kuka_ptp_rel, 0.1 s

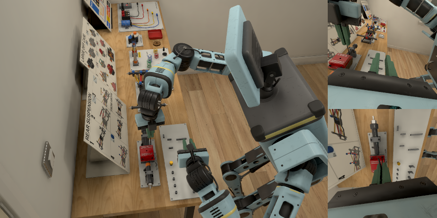R joints 135 11 -95 75 -76 91 -37, 563 -27 156, 1 0 -100, -98 -18 -1, 2. L joints 79 51 -45 126 -68 47 -36, 419 57 188, 1 -96 -28, -100 -1 -1, 16. Torso joints 349. Base. Camera 603 755 1147, -8 -68 -73, -99 12 0

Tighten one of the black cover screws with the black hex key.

R: PTP_REL {A1 -0.23, A2 -0.09, A3 0.37, A4 -0.06, A5 -0.33, A6 0.50, A7 -11.82}
R: GRIP(0.0)
L: PTP_REL {A1 0.05, A2 0.00, A3 0.01, A4 0.02, A5 0.00, A6 0.01, A7 0.05}
